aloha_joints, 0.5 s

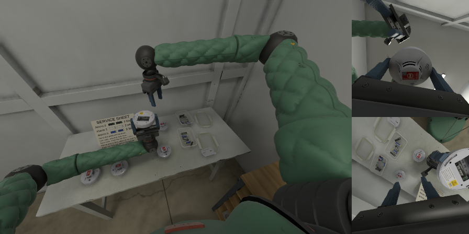R joints 104 38 -97 118 97 -90 32, 660 -81 407, 3 -9 -100, -74 67 -8, 56. L joints 55 30 -92 110 -126 -98 97, 569 -2 378, 0 0 100, 0 100 0, 99. Torso joints 753. Base. Head -17 42. Camera 145 -26 758, 70 -22 -68, -29 -96 0
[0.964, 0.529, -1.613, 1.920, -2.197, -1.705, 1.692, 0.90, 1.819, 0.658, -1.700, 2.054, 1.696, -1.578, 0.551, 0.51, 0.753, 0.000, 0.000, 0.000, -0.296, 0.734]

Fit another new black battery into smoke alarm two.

[0.964, 0.530, -1.613, 1.921, -2.196, -1.704, 1.692, 0.81, 1.696, 0.811, -1.770, 1.985, 1.472, -1.366, 0.627, 0.51, 0.753, 0.000, 0.000, 0.000, -0.294, 0.733]
